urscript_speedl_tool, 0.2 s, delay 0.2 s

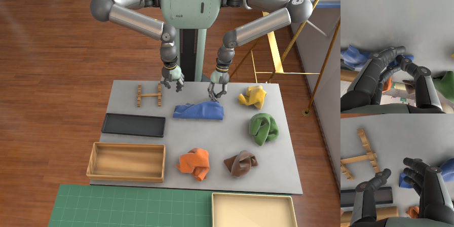R -20 991 803, 6 100 0, 100 -6 -7, 27, tips 0 -23 145, 23 21 147, 0 21 147, -23 22 147. L 193 1050 772, -15 90 -42, 99 11 -13, 0, tips 0 6 144, 23 7 143, 0 -10 149, -23 4 143. Base. Camera 1870, -3 84 54, 100 4 0

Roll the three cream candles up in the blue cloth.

speedl(in_tool([0.000, 0.000, 0.000, 0.00, 0.00, 0.00]), a=5) # right
rq_move(199) # right
set_thumb([0.000, 0.000, 0.000]) # right
set_index([0.000, 0.000, 0.000]) # right
set_middle([0.000, 0.000, 0.000]) # right
set_ring([0.000, 0.000, 0.000]) # right
speedl(in_tool([0.000, 0.000, 0.000, 0.00, 0.00, 0.00]), a=5) # left
rq_move(255) # left
set_thumb([0.000, 0.000, 0.000]) # left
set_index([0.000, 0.000, 0.000]) # left
set_middle([0.000, 0.000, 0.000]) # left
set_ring([0.000, 0.000, 0.000]) # left
set_base([0.000, 0.000, 0.00])
